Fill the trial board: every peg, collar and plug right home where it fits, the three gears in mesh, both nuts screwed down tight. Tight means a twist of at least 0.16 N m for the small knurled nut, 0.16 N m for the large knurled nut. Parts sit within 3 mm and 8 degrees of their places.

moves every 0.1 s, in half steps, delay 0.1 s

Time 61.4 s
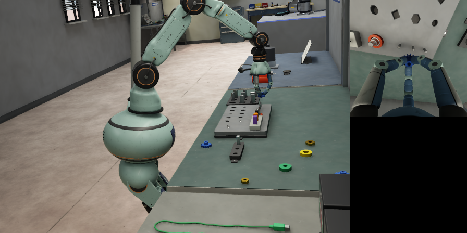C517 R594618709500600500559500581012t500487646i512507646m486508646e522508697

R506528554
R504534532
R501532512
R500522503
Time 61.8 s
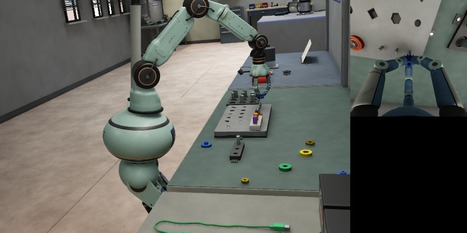C517 R595625716500600500559500581012t500487646i512507646m486508646e525512701

R500510500
hold
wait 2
R500502500
R498506501
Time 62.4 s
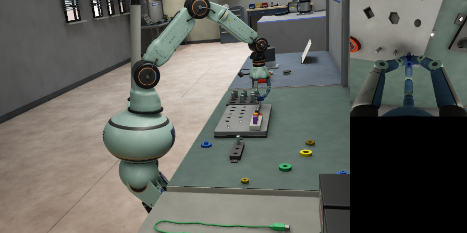C517 R595626717500600500559500581012t500487646i512507646m486508646e526512701

R497510502
R498510501
R500510500
R500512500
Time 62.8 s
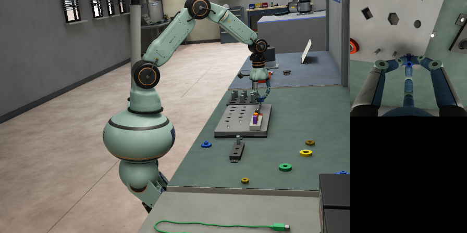C517 R595628717500600500559500581012t500487646i512507646m486508646e527513701

R500512500
R500512500
R500512500
R500512500
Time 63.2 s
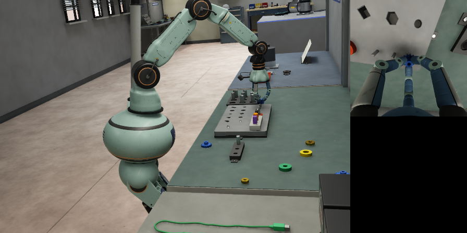C517 R595630717500600500559500581012t500487646i512507646m486508646e528514701

R500510500
R500510500
R500512500
R500512500
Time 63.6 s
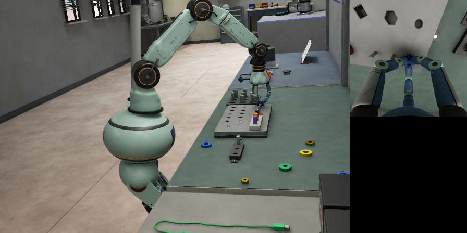C517 R595633717500600500559500581012t500487646i512507646m486508646e529515702

R500510500
hold
hold
hold
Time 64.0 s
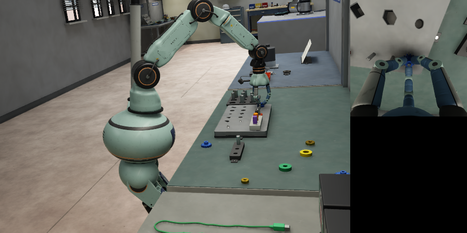C517 R595634717500600500559500581012t500487646i512507646m486508646e529516702

Rt500506497i491496496m510495495
R500500500t500501499i498499499m502499499
Rt500498500i501501500m499501500
Rt500497500i503502500m497502500
Rt500493500i505503500m495503500
Rt500493500i506503500m494503500
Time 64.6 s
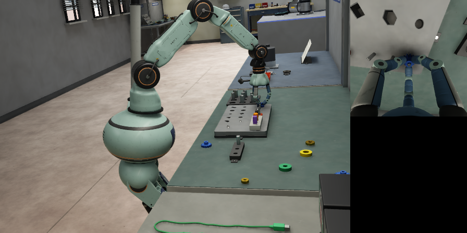C517 R595634717500600500559500581018t500484646i515509646m484510646e529516702

Ri504502500m496502500
Rm499500500
R500498500m501499500
R500494500
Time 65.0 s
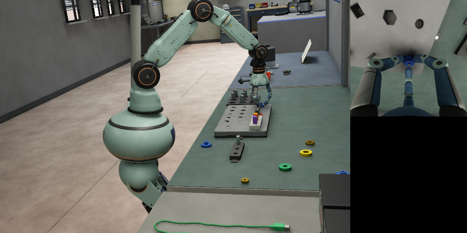C517 R595634717500600500559500581029t500478646i519511646m480512646e529516702

R500486500
R500474500
R500462500
R500454500
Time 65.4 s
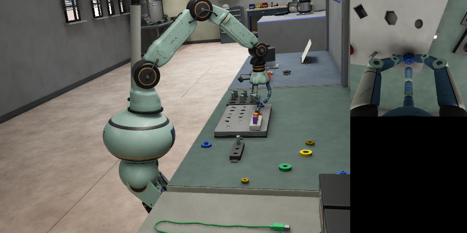C517 R595630717500600500559500581028t500478646i519511646m481511646e527513701

R500458500
R500462500
R500476500
R500486500
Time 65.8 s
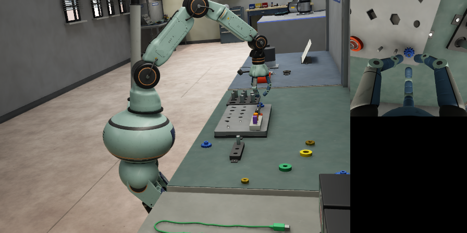C517 R595621717501600500559500581028t500478646i519511646m481511646e524510701

hold
R500498500
hold
hold
hold
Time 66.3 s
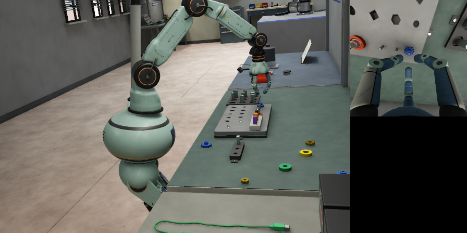C517 R595620717500600500559500581028t500478646i519511646m481511646e523510700

B500498499
B501494496
B502488493
B502482489
B503477486
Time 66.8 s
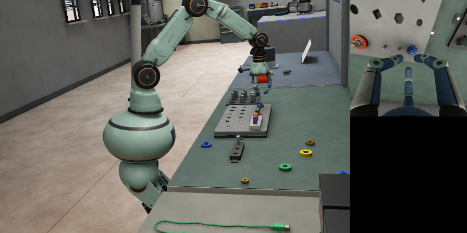C517 R596620712500600500560500580028t500478646i519511646m481511646e524510695

B503473483
B503470481
B504467479
B504465478
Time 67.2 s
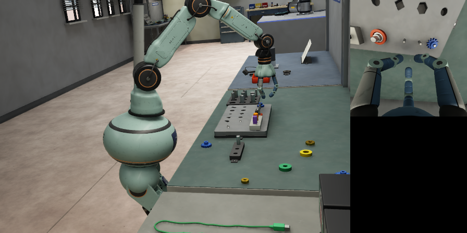C517 R599620693500600500564500576028t500478646i519511646m481511646e527510679

B504464477
B504464477
B504465478
B504467479
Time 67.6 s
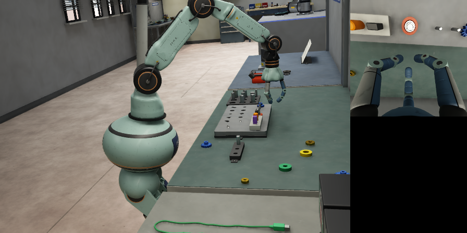C517 R601620664500600500570500571028t500478646i519511646m481511646e528510659

B504470481
B503473483
B503477486
B502482488
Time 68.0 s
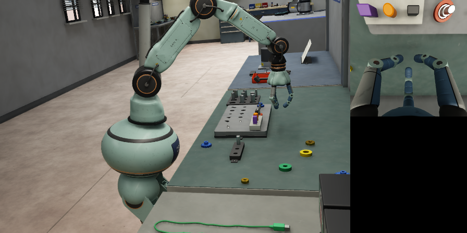C517 R602620647500600500573500568028t500478646i519511646m481511646e529510644

B502487491
B501493495
hold
B500499500
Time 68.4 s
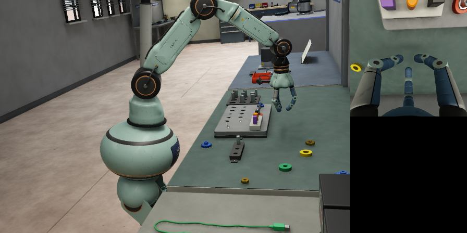C517 R602620639500600500575500566028t500478646i519511646m481511646e529510639

hold
B500497499
B500496497
B501495497
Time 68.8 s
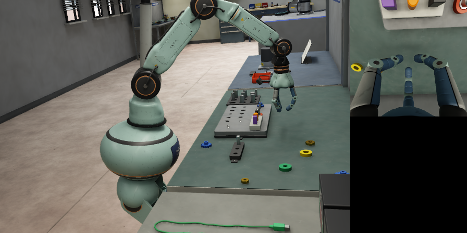C517 R602620639500600500575500566028t500478646i519511646m481511646e529510638

B501495497
B501494496
B501493495
B501492495
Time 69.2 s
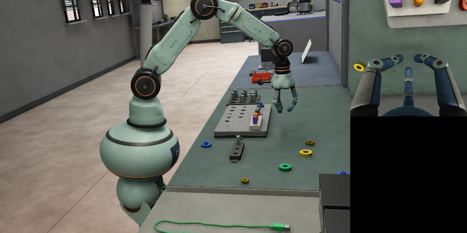C517 R602620634500600500576500565028t500478646i519511646m481511646e529510635

B501492495
B501492495
B501491494
B501490494
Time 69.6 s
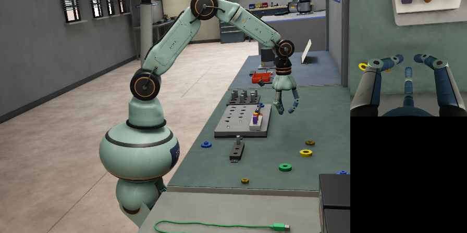C517 R602620629500600500577500564028t500478646i519511646m481511646e529510630

B501490494
B502490494
B502490493
B501489493
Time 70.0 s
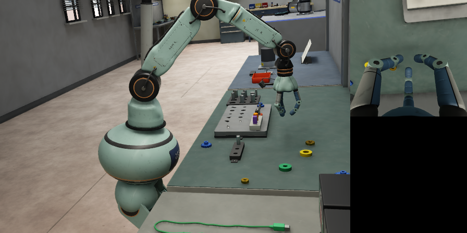C517 R601620622500600500578500563028t500478646i519511646m481511646e528510624

B501489493
B501489494
B501490494
B502490493
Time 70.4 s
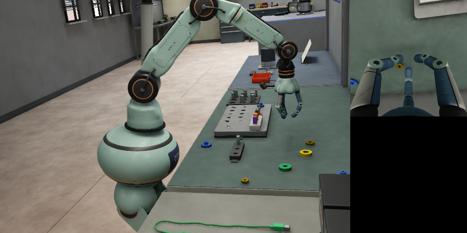C517 R601620614500600500579500561028t500478646i519511646m481511646e528510618

B502490493
B501490494
B501491495
B501491495
